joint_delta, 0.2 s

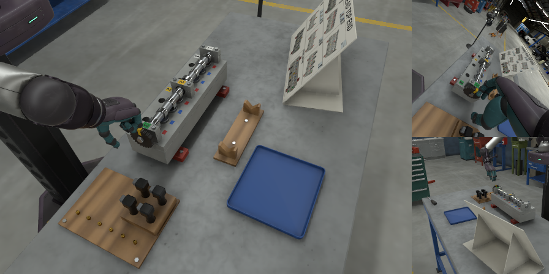R joints 59 77 63 89 -33 55 -88, 514 -58 1057, 1 0 -100, 2 100 0, 38, tips 15 20 124, 23 73 125, 6 73 126, -10 40 66, -21 39 59. Torso joints 924. Base. Camera 909 -358 1568, -33 56 -76, 89 45 -5

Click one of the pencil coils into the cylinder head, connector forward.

R456561482373492555438499t500500499i500500500m500501499r500500499l500500500
